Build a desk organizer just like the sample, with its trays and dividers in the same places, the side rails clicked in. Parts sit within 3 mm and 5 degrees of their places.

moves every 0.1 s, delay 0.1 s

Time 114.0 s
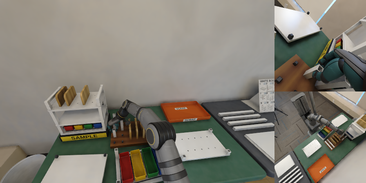C531 R461652377500600499401500488013t513526604i517551605m504552605e521584316

hold
hold
R501489500
R503479498501500500500
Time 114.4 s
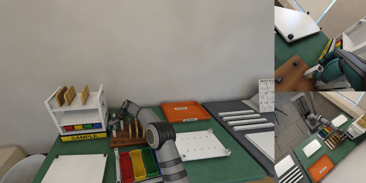C531 R461652377500600499401500488013t513526604i518551606m504552605e521584316

R510469493
R520466485501499500500
R535470475
R547476467500498500500
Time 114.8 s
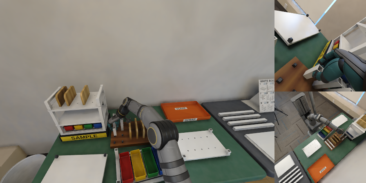C531 R463645376500600500401500488013t513526604i518551606m504552605e522580314

R557482461
R562486457499498500500
R564488456499498500500
R565490456499497500500
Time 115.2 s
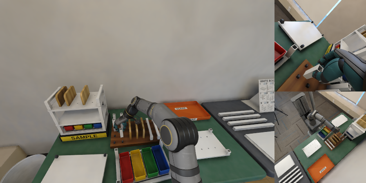C531 R477639366500600501401500487013t513526604i518551606m504552605e531567304

R566492456
R566493457499497500500
R567493457
R567493458499498499500
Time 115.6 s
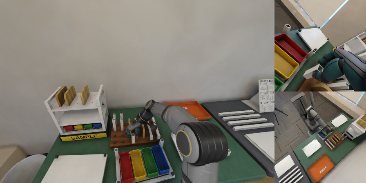C531 R496636353499600501401499484013t513526604i518551606m504552605e537558290

R566494457499498499500
R566495457499497499500
R565499456
R565502456499497500500
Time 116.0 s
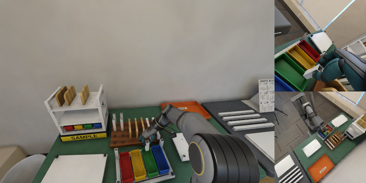C531 R515635341500600501402500482013t513526604i518551606m504552605e538554278

R564509457
R562514458499497500500
R556519463
R547520469
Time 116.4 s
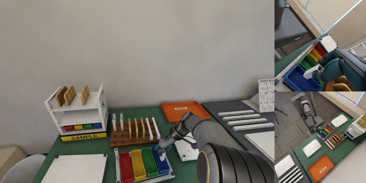C531 R534636328500600501402500480013t513526604i518551606m504552605e538552271

R532516479
hold
hold
R503501499
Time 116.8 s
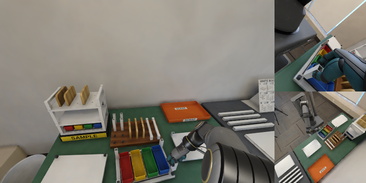C531 R546641320499600501402500479013t513526604i518551606m504552605e540552271

hold
hold
hold
R500502500
R500505501500501500500
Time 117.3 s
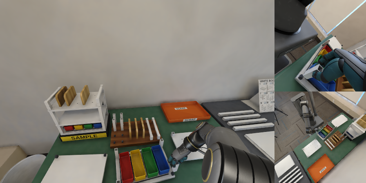C531 R546642320500600500402500479013t513526604i518551606m504552605e540552271

R500507501500501501500
R501508501500502501500
R501508501499502501500
R501508500499502501500
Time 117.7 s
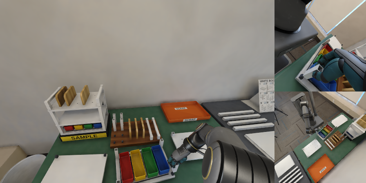C531 R546644320499600500402499480013t513526604i518551606m504552605e541552272

R500508500499502501500
R500508501t502516495m500494497
R500508501
R500508501500501500500
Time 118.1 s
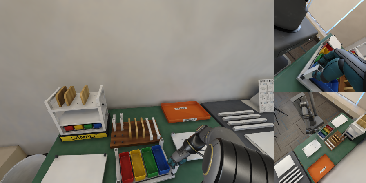C531 R546646320498600499402498482013t513526604i518551606m504552605e542553273

R500508500
R500508500500501500500
R501508501
R501508501
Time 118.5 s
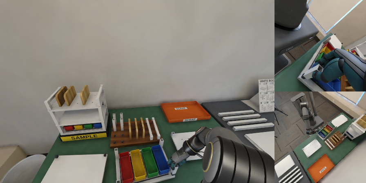C531 R546649320498600499402498483013t513526604i518551605m504552605e543553274

R500508501
R500509500
R500509500
R500508500
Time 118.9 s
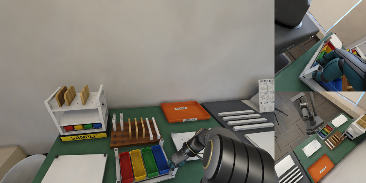C531 R546651320498600499402498483013t513526604i518551605m504552605e544554276

R500508500
R500507500
R500506501
hold
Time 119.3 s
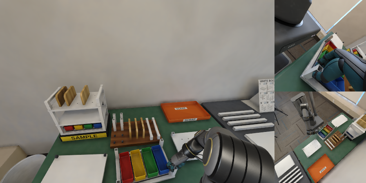C531 R546654320498600499401498483013t513526604i518551605m504552605e544554277

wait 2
Rt502512497i499492497m500496499
Rt501503499i500498499m500499499
Rt500499500i500501500m500501500
Rt500499500i500501500m500501500
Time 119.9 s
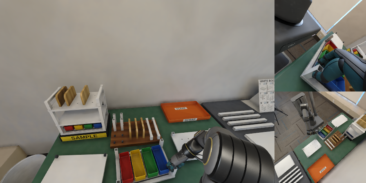C531 R546654320498600499401498483014t513525604i518552605m504553605e545554278

Rt500498500i500502500m500502500
Rt500498500i500502500m500503500
Rt500495500i500507500m500506500
Rm500504500
Rt500497500
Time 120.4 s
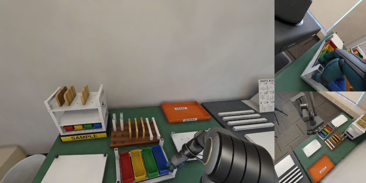C531 R546654320498600499401498483023t512521604i518557606m504557605e545554278

hold
Ri499500500m500501501
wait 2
R499490500
R496481500501499500500t501503500i500497500m500497500
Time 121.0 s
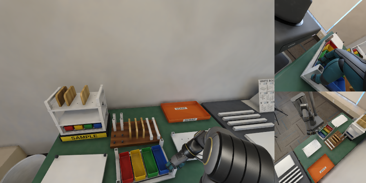C531 R546654320498600499402498483028t512519604i517559606m504560606e545554278

R486474501502496499500t501504499i500497499m500498499
R473475503505493497500t500502500i500497500m500497500
R455482504507488494500t500504499i500497499m500498499
R440491506510484492500t501509498i500494499m500497499
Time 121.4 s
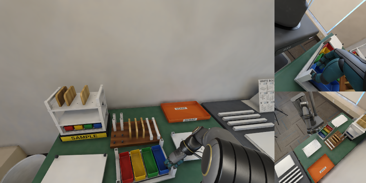C531 R542647320500600502402500479022t513522604i517556605m504557605e541553273

R430497505512481490500t500501500i500499500m500499500
R425500505513480490500t500498501i500502501m500501501
R424500503514479490500
R423500501514479490500t500497501m500501500
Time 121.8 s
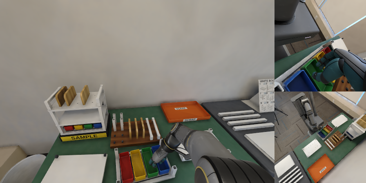C531 R523646322509599514409514462018t513524604i517555605m504556605e535552266

R423499499514479490500
R423498497514479490500
R423497495514479491500
R423497492514479491500
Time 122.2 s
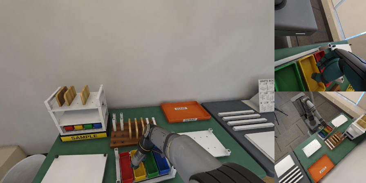C531 R500646323515594530421530447021t513522605i517556606m504557605e532552262

R423497488514479491500
R424497483514479491500
R426497477514479491500
R429498472514479491500
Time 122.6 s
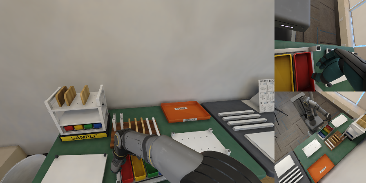C531 R478645320517587546438546437021t513522605i517556606m504557605e530552266

R431501466514479491500
R434505462513479490500
R437510458513479490500
R439515457514480490500
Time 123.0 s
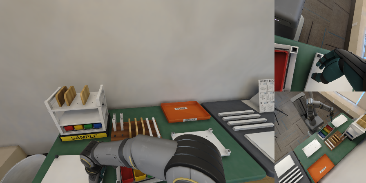C531 R458645311514578561458560432021t513522605i517556606m504557605e525554276

R440521459514480491500
R440526462514479491500
R440530466514479491500
R440532470514479490500
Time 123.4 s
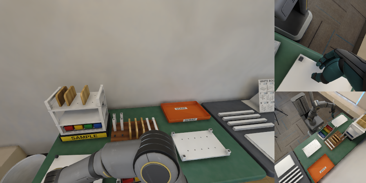C531 R440651299508568573479573435021t513522605i517556606m504557605e510561284

R445530476513481491500
R453526482511484492500
R469518489507489495500
R483510495
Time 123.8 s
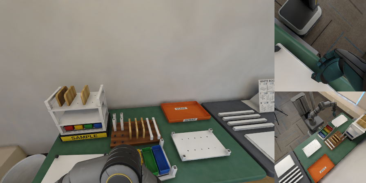C531 R423659292500558581498581442021t513522605i517556606m504557605e491574284

hold
hold
R500500501
hold
R501501502
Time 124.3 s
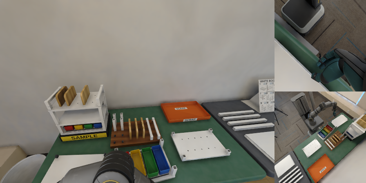C531 R420661291498556583501583444021t513522605i517556606m504557605e487578282

R501505506500499500500
R501510512
R501514519
R501515523
R500512527
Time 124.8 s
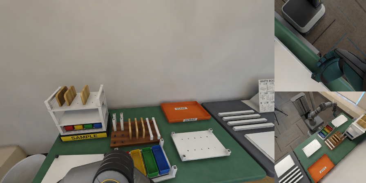C531 R420663294497556583502583444021t513522605i517556606m504557605e486579283

R500508529
R500504528
R500501524
R500500516
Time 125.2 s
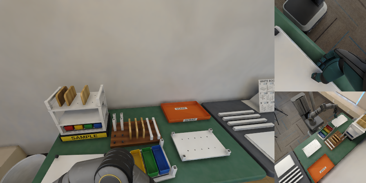C531 R420666302497556583502583444021t513522605i517556606m504556605e486581287

hold
hold
Rt500504500i500496500m500498501
Rt500506500i500494500m500496501
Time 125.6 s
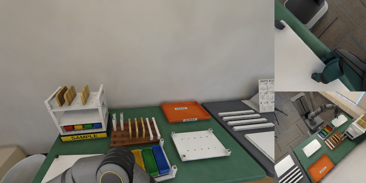C531 R420666305497556583502583444021t513522605i517556606m504556605e487582288

Ri500496500m500495500
R501499501t500500499i500500499m500494500
Rt500500499m500494499
Rt500504499i500496499m500499499
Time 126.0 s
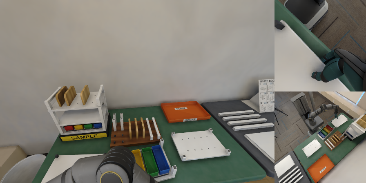C531 R420667305497556583502583444016t513524605i517554606m504551606e487582288

Rt501514497i500490498m500497498
Rt502523492i500484495m500494496
Rt503528488i499481493m500491495
Ri499483493
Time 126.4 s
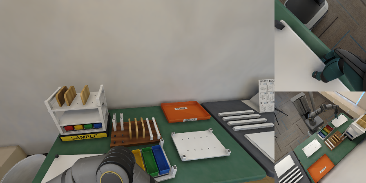C531 R420666306497556583502583444011t513526604i518551605m503550605e487582288

hold
Ri499485494m501492496
hold
R501500500499499500500
hold
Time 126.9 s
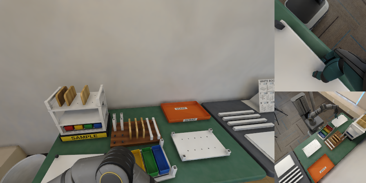C531 R420666306497555583502583445010t512527604i516550604m503550605e487582287

hold
hold
R501498500503501500500
R501497500507501500500
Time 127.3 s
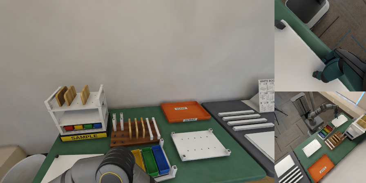C531 R420666306496555584502584445010t512527604i516550604m503550605e487581287

R501496500512501500500
R501495500514501501500
R501494500517500501500
R501493500519500501500
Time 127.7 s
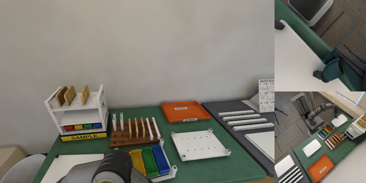C531 R420665306497545589502589455008t512529604i516549604m504550605e485581284

R501493500521500501500
R501492500522500501500t503523490m500491496
R500492499523500501500
R500491499523500501500
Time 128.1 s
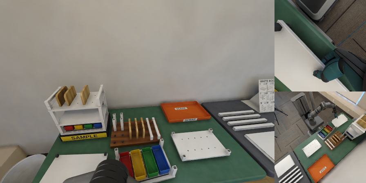C531 R420663306497525597501597475006t512530604i516549604m503549604e483582279

R500490500523500501500
R501489500523500502500
R501486500524500502500
R501484500524500502500t503525489i501488496
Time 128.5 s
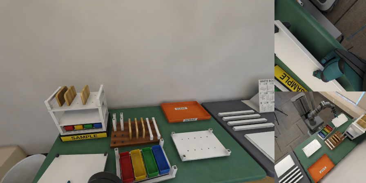C531 R420660306497502600500600498006t513529604i516548604m503548604e480584272

R501479500522500501500
R500474501520500501500
R501469501515500500500
R501468501
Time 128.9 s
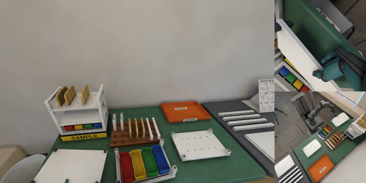C531 R420653306497481598499598519006t514529604i517548604m503548604e478586267

R501474501
hold
Rt501525488m501494497
hold
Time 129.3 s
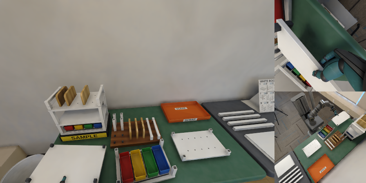C531 R420646306497476597500597524006t514529604i517548604m503548604e479584266

R501498501502500501500
hold
hold
hold
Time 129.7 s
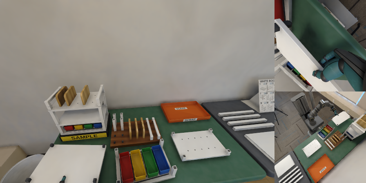C531 R420646306497475597499597525006t513529604i517548604m504548603e479583266

R513489500501499500500
R526479500501497499500
R539466501501495499500
R546460504500494499500
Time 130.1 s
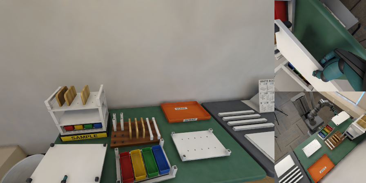C531 R424643306495474597499597526006t513529604i517548604m504548603e481581266

R545459506500495499500t500525488i500488495m500493498
R539463507500496499500
R528474506
R516485504501499500500
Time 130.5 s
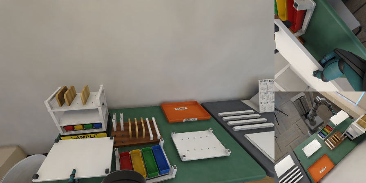C531 R435632307489475596499597525006t513529604i517548604m503548604e494567266

hold
hold
hold
hold
hold
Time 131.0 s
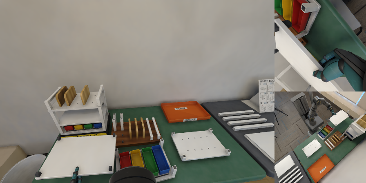C531 R438629308489475596499597525006t513529604i517548604m503548604e498563266

hold
B500493500
B500482500
B500467501
B500455501
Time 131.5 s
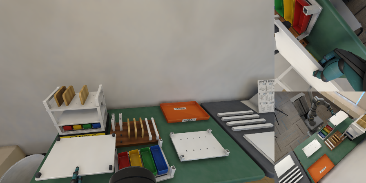C531 R439630308489475596499597525006t513529604i517548604m503548604e498564266

R502498501 B500444501
B500437501
Ri500489496 B500432501
B500430501
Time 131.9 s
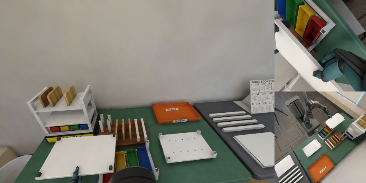C531 R441630307489475596498597525006t513529604i517548604m503548604e498564265

B500431501
B500436501
B500444501
B501454501
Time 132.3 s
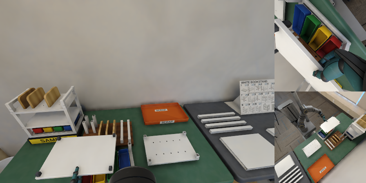C532 R440636306488475596498597525006t513529604i517548604m503549604e497570265

B501466500
B500480500
hold
hold
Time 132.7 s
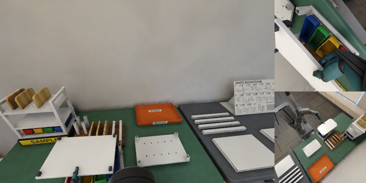C532 R439632307488475596498597525006t513529604i517548604m503549604e499566265

hold
hold
hold
R508506501500497500500
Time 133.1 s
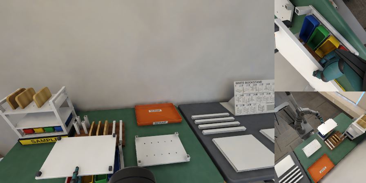C532 R439632307488475596498597525006t513529604i517548604m503549604e500566266

R516514501500495500500
R524522502500492499500
R528526502500491499500
R527526502499491499500
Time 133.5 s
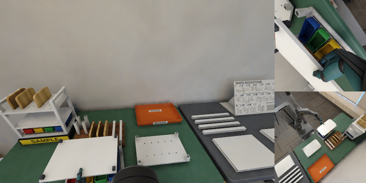C532 R443636307483475595497597525006t513529604i517548604m503549604e501565266

R524523501499492500500
R517516501
R510509501500497500500
hold
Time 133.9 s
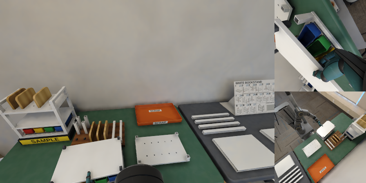C532 R449643307475477594496597523007t513529604i517548604m503549604e502564266

hold
Rt500526487i500490496
hold
hold
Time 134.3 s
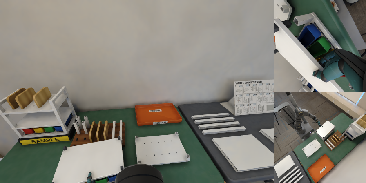C532 R450644307475477594496597523006t512529604i517548604m503549604e502564266

R501501501
R501504501
R502506501
R501507501
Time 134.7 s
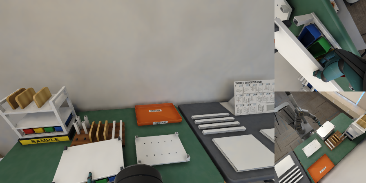C532 R450644307475477594496597523006t512529604i517548604m503549604e502564266

R501507501
R501507501501500501500
R501507501
R502507501
